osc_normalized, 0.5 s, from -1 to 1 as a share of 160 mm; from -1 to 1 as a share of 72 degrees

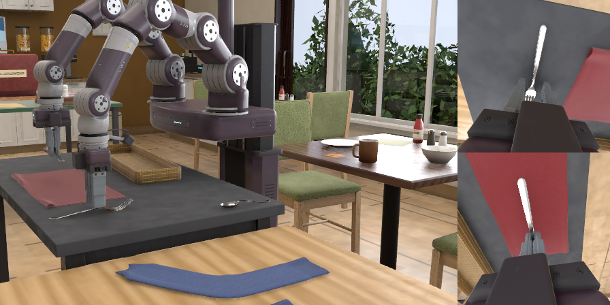R 483 -55 85, -1 0 -100, 100 -3 -1, 6. L 490 313 31, 0 0 -100, -3 -100 0, 36. Base. Camera 898 1531 372, -53 -83 -18, -85 53 0

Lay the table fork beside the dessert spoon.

[0.000, 0.000, 0.000, 0.000, 0.000, 0.000, 1.00, -0.002, 0.000, -0.076, 0.000, 0.000, 0.000, 0.24, 0.000, 0.000, 0.000]
